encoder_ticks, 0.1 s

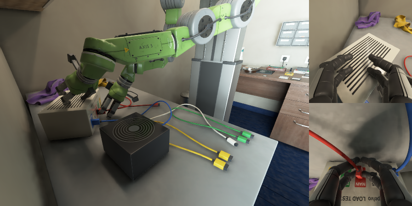R joints -21 -12 49 58 -5 -89 -7, 573 -143 38, 48 -35 -81, 55 83 -3, 0, tips 18 -8 147, 18 8 147, -18 9 142, -18 -13 145. L joints -16 41 20 23 75 -77 32, 668 -160 141, 15 -80 -59, -99 -17 -1, 36, tips 18 26 147, 18 -26 147, -18 -28 147, -18 25 146. Torso joints 745. Base. Camera 786 400 325, -62 -67 -41, -72 69 -2
1811,1908,2602,2707,1994,1032,1969,0,18,-8,147,18,8,147,-18,9,142,-18,-13,145,1866,2514,2280,2307,2898,1170,2414,36,18,26,147,18,-26,147,-18,-28,147,-18,25,146,745,0,0,2048

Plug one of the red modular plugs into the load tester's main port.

1817,1920,2598,2699,1994,1037,1964,0,18,-8,147,18,8,147,-18,-5,137,-18,4,137,1866,2531,2256,2294,2894,1176,2402,37,18,27,146,18,-26,147,-18,-26,147,-18,25,147,745,0,0,2048
